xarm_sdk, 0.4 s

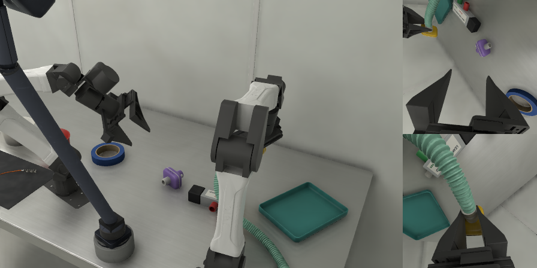R 390 -127 1014, 31 28 -91, 19 92 35, 27. L 209 122 1056, 65 -35 -68, -37 63 -68, 75. Camera -454 -655 1672, 66 54 -52, 64 -77 1
right.set_servo_cartesian([389.6, -126.8, 1014.0, 158.8, 13.3, 162.9])
right.set_gripper_position(308)
left.set_servo_cartesian([208.6, 122.2, 1056.5, -134.8, 16.2, -133.9])
left.set_gripper_position(850)

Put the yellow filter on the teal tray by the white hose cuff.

right.set_servo_cartesian([410.2, -192.3, 988.8, 169.4, 16.7, 153.9])
right.set_gripper_position(194)
left.set_servo_cartesian([208.7, 122.2, 1056.4, -134.8, 16.2, -133.9])
